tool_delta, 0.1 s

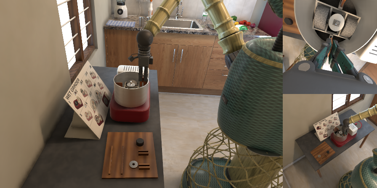R 36 552 983, 1 100 0, 4 0 100, 5. Base. Camera 803, 3 56 83, 100 -5 0

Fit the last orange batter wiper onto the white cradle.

R501500505500500500495 B500500500
